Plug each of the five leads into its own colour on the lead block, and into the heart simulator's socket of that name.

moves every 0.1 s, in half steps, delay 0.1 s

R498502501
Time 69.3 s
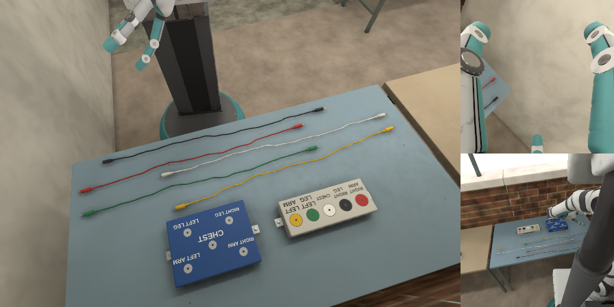C562 R440561352416530455457514589158t500410647i585472647m553573647r447573647l415472647e450479448

R498506501
R498520501e498518501
R498536501e498536501
R498550501e500544500
R498552501e502544496
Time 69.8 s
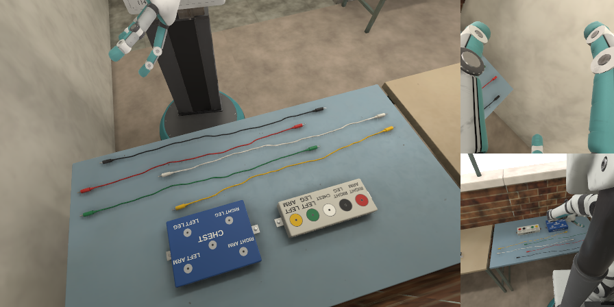C562 R440567353416530455457514589158t500410647i585472647m553573647r447573647l415472647e451483447

R497550500e502542499
R497544500e498542501
R498542501e498542504
R498538501e497542505
R498528501e495536509
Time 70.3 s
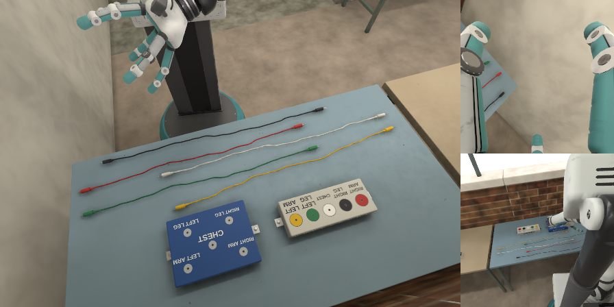C562 R440579352416530455457514589158t500410647i585472647m553573647r447573647l415472647e451495447

hold
hold
hold
hold
hold
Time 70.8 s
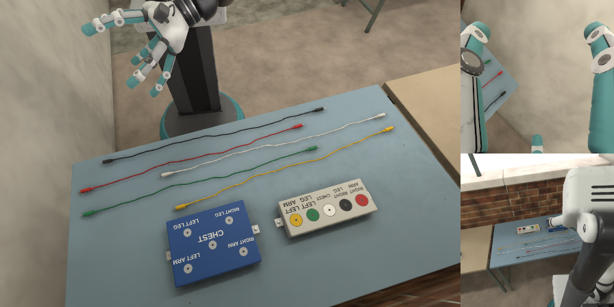C562 R440581352416530455457514589158t500410647i585472647m553573647r447573647l415472647e450500448

B501501500
B506503500
B515507500
B525512500
B534516500
B541520500
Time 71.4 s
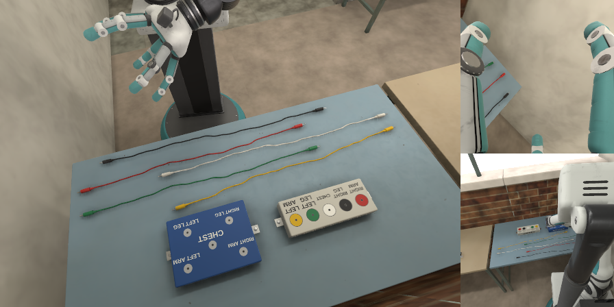C562 R443581347416530455457514589158t500410647i585472647m553573647r447573647l415472647e454500442

B546522500
B549524500
B550524500
B550524500
B548523500
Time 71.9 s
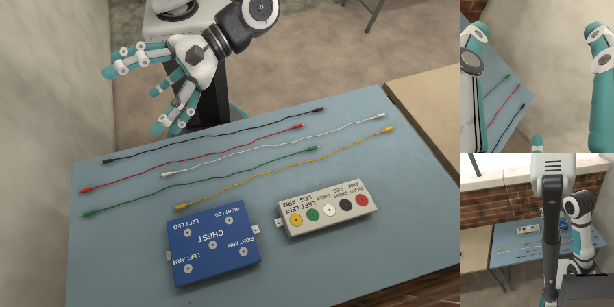C562 R456582326416530455457514589158t500410647i585472647m553573647r447573647l415472647e468500418

B544521500
B538518500
B530515500
B522511500
B513506500
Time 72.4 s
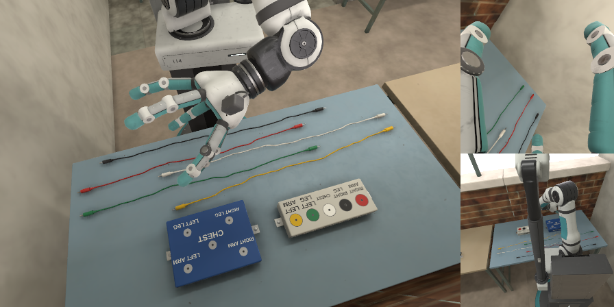C562 R470582302416530455457514589158t500410647i585472647m553573647r447573647l415472647e480500397

hold
hold
hold
hold
hold
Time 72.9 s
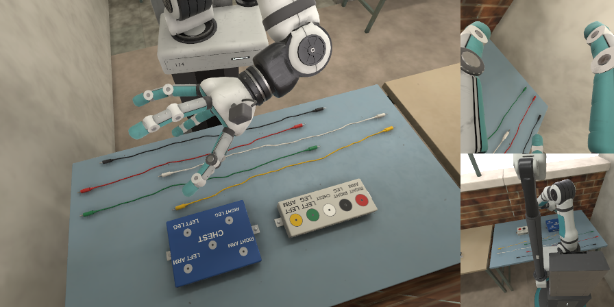C562 R472582299416530455457514589158t500410647i585472647m553573647r447573647l415472647e482500394

R510502500491504492500t500503500i497501500m498498500r502498500l503501500
R522502498481508482500t500506500i494502500m496495500r504495500l506502500
R535502496471512472500t500509500i492503500m495493500r505493500l508503500
R545502495464516464500t500510500i491503500m494492500r506492500l509503500
R554502498459520458500t500509500i490503500m494492500r506492500l510503500
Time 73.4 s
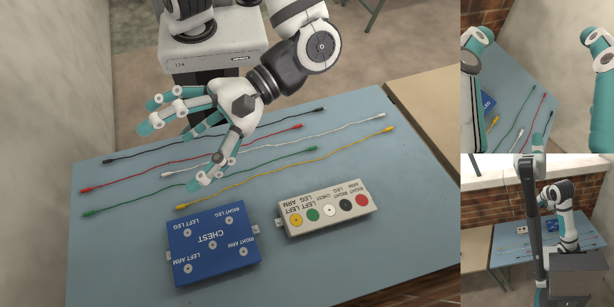C562 R476582298417534455465530589151t500416647i579474647m549568647r451568647l421474647e483500394

R558504500457524458500t500507500i490503500m494491500r506491500l510503500
R561506500457528458500t500505500i490503500m494491500r506491500l510503500
R563510499458530457500t500505500i490503500m494491500r506491500l510503500
R565510502458530457500t500506500i490503500m494491500r506491500l510503500
R565512505460532455500t500507500i490504500m494491500r506491500l510504500
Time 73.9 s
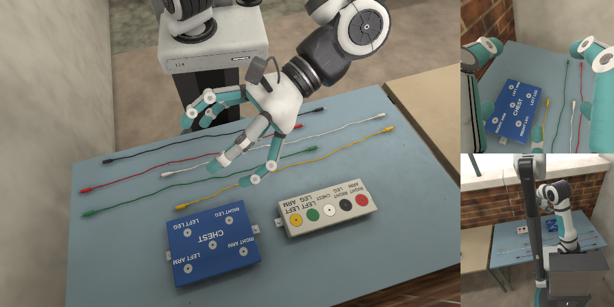C562 R493583298423548458504569572121t500428647i564479647m540554647r460554647l436479647e487501393

R567514508460534455500t500508500i489504500m493491500r507491500l511504500
R567514508461536457500t500509500i489504500m493491500r507491500l511504500
R567516511464536457500t500509500i489503500m493491500r507491500l511503500
R568518512465538459500t500509500i489503500m493491500r507491500l511503500
R571520515466542460500t500508500i489503500m493490500r507490500l511503500
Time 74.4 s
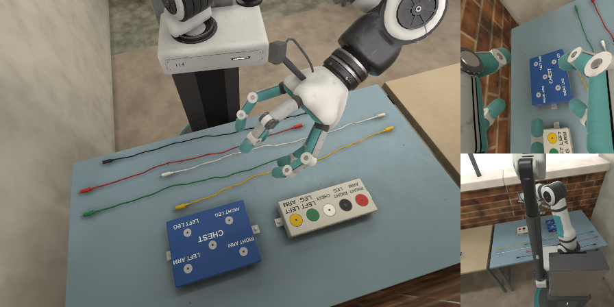C562 R510586299432561460548579538094t500439647i550484647m531542647r469542647l450484647e491503391

R572520517468544459500t500509500i489504500m493490500r507490500l511504500
R572522520469544458500t500510500i489504500m493490500r507490500l511504500
R573524521471544460500t500511500i489504500m493491500r507491500l511504500
R574526523472548461500t500511499i494502499m496495499r504495499l506502499
R575526525473550460500t500511499i495502499m497496499r503496499l505502499
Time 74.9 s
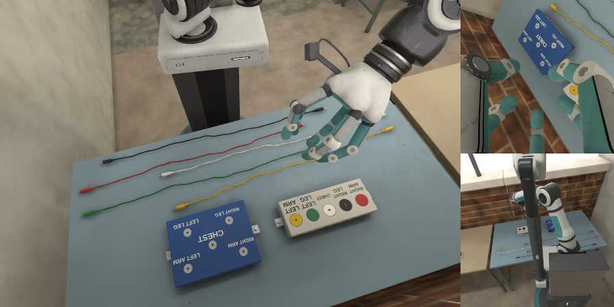C562 R532593305443574465582555485058t500456647i532490647m520527647r480527647l468489647e498506389

R574530526475550461500t500511500
R574530529477550462500t500503499i494502498m496495498r504495498l506502498
R576532532479552463500t500512495i480506491m488483491r512483491l520506491
R576534535482554464500t500502500i500500501m501501500r499501500l500500501
R576536535483556465500t500503500i498500500m499499500r501499500l502500500
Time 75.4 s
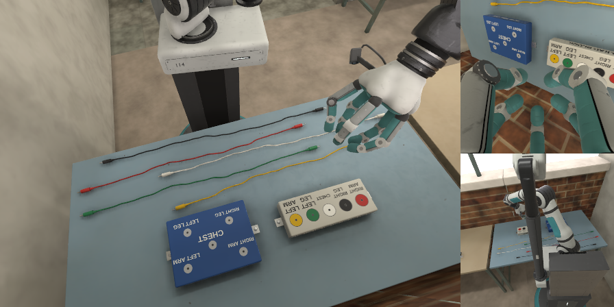C562 R554601312456585470576517437034t500470645i522493644m513518644r487518644l478493644e506510388

R575536537484558467500t500510496i490503495m494492495r506492495l510503495
R575538540487558467500t500499501i506498502m504505502r496505502l494498502
R576540542487558467500
R575542543490560467500
R574544546492560471500m503505502r497505502
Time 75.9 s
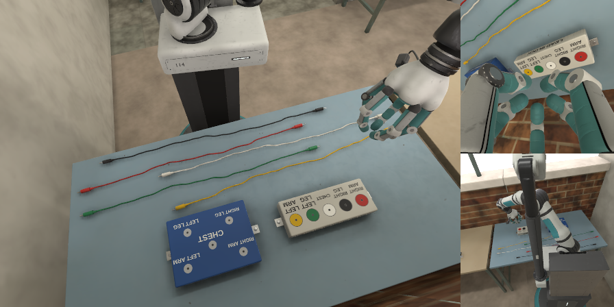C562 R575611323469592477533488406032t500473645i522493645m514519644r486519644l478493645e515515387

R573546547495562471500
R572548550496562472500
R572548553497562474500
R572550553500564474500
R572552555501564476500
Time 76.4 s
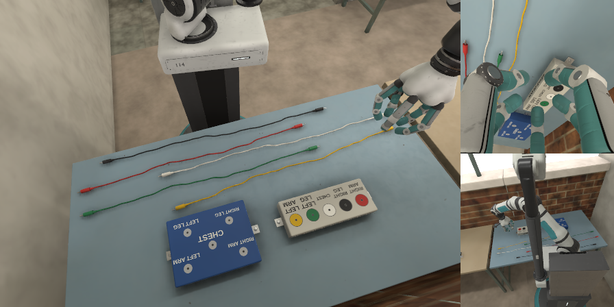C562 R596624336483597486473482406041t500471646i527491646m516523646r483523646l473491646e524522388

R570554557503564478500
R567556559507564479500
R564556559508564481500
R561552554508558484500
R551546549509550485500
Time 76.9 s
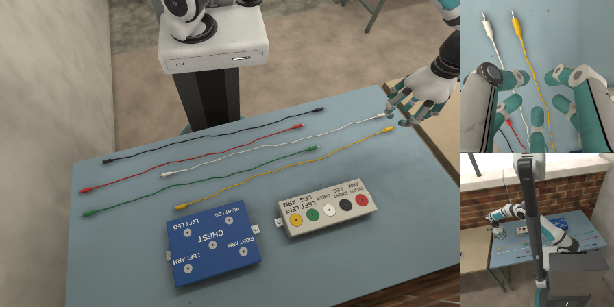C562 R616638352496600496422494438041t500471646i527491646m516523646r483523646l473491646e533532390

R537534537507538489500
R523524525505526493500
R511514514502514496500
hold
R497500500502500499500
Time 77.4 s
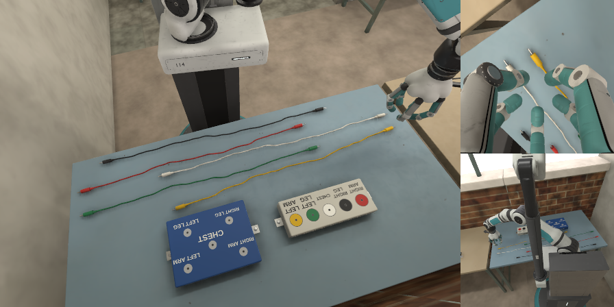C562 R625647361503600501406503466041t500471646i527491646m516523646r483523646l473491646e538538391

hold
R497500500
hold
hold
R496500501
hold
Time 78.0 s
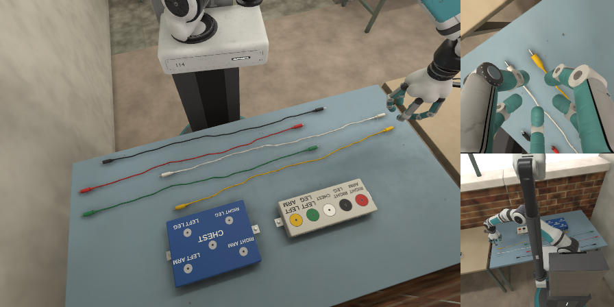C562 R625647361504600502406504466041t500471646i527491646m516523646r483523646l473491646e538538391

hold
hold
R503504500t500503500i497501500m499498500r501498500l502501500
R510512500t500503499i495502498m497496498r503496498l505502498
R510540500500498500500t500513494i481506490m489484491r511484491l519506490
R507568499t500501501i500500501m500499501r500499501l501500501
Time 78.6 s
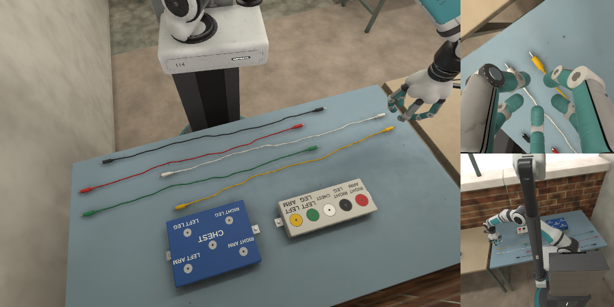C562 R626648361504600502406504466038t500473646i525492646m516522646r484522646l475492646e539539391

R503580498t500505499i494502498m497495498r504495498l506502498
R502574499499500498500t500512494i485505491m491487491r509487491l515505491
R500558500t500497502i506498503m503505503r497505503l494498503
R498538501
R498520501t500490505
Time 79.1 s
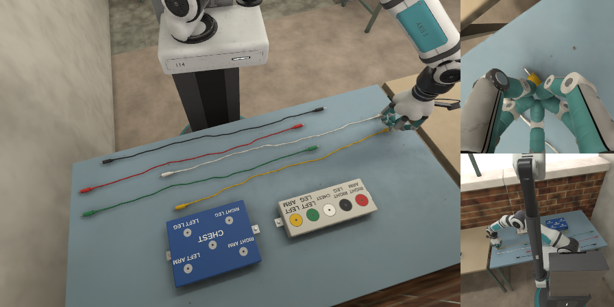C562 R628667360504600502406504465018t500481644i514495642m509513643r491513643l486495642e544550389

Ri506498502
hold
Rl499500500
R497502500
R499508498500502500500
R500516500500504500500
